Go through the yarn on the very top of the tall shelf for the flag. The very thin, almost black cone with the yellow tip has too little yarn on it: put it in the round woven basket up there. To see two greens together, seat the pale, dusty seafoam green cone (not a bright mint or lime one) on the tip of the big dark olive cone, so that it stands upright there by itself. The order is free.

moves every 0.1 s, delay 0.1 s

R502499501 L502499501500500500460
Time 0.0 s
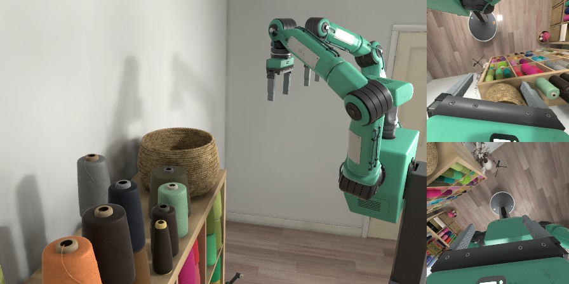C520 R598581642500600501555500583110e672557691 L554579574500600501445501417110e604568509

L499500497500501501460
L494500492500504501460
L487502485501507502476
L480503480501510502500e490510489
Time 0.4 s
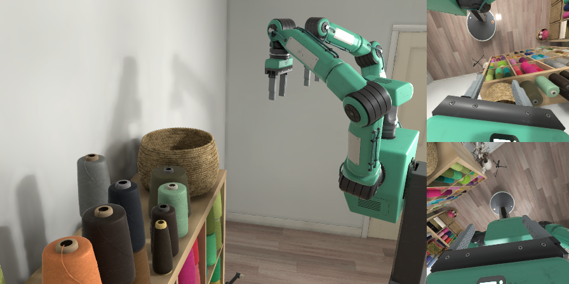C520 R598581642500600501555500583110e672557691 L552580572499600501442500419053e603569508

R502500499 L473505473501513504500e489513487
L467507467500515505500e486516485
L465508463499517505500e484519484
L464509462498518506500e483520484
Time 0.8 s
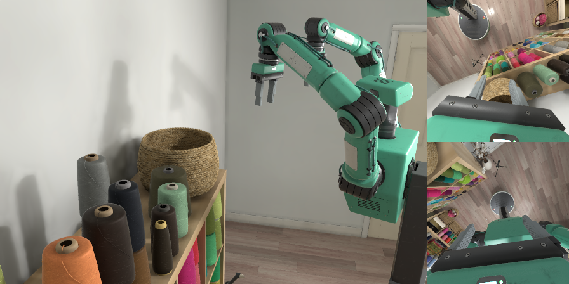C520 R598581642500600501555499583110e672557691 L538583560493600503427497432052e598575503

L464510463497517506500e485519486
L465511462496517506500e493513490
L466513462495517506500e500506493
L468514462494517506500e499506493
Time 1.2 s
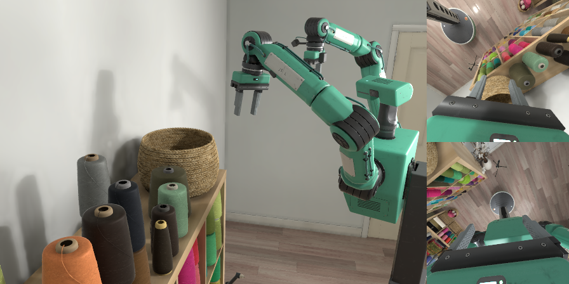C520 R598581642500600501555499583110e672557691 L522588544486599502413489453052e593582497

L468514461493517505500e495509493
L468516461492517505500e495508495
L468518460492517504500e494509495
L469519460491517503500e490513494
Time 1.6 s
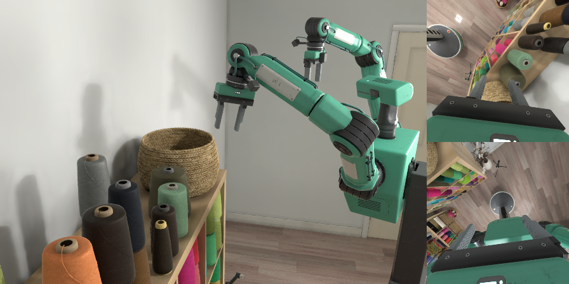C520 R598581642500600501555500583110e672557691 L507595528479598497405479478052e592585494

L470521460490516503500e487515493
L471522461489516502500
R503499501 L473523461488516501500
L474524461487516500500
